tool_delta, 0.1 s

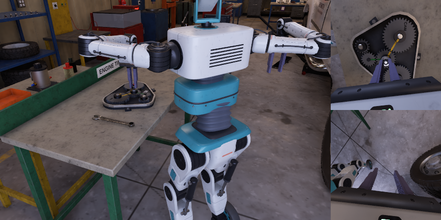R 630 466 1340, 0 100 0, 98 0 19, 60. L -189 528 1279, 0 100 1, -97 0 26, 18. Base. Camera 605, -1 47 88, 100 1 0

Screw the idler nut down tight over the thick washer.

R500500500 L500501500499500500514 B500500500
